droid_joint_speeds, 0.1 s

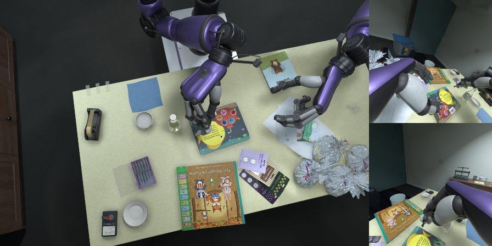R joints 19 -1 -34 112 -51 -100 93, 767 -218 213, 61 -3 -79, 28 -93 25, 0, tips 26 68 219, 40 83 218, 11 89 220, -18 75 98, -39 73 89. L joints 44 45 -56 102 82 -30 43, 759 94 223, -14 -83 -53, -99 17 0, 95, tips 27 -22 217, 41 -143 220, 11 -143 219, -17 -70 115, -37 -68 104. Torso joints 535. Camera 986 -352 1157, -24 6 -97, 22 98 0

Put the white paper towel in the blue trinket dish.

[0.26, 0.10, 0.26, -0.20, 0.29, 0.14, -0.09, 1.00, 0.000, 0.000, 0.000, 0.000, 0.000, 0.000, 0.000, 0.000, 0.000, 0.000, 0.000, 0.000, 0.000, 0.000, 0.000, 0.00, 0.00, 0.00, 0.00, 0.00, 0.00, 0.00, 0.44, 0.000, 0.000, 0.000, 0.000, 0.000, 0.000, 0.000, 0.000, 0.000, 0.000, 0.000, 0.000, 0.000, 0.000, 0.000, 0.001]
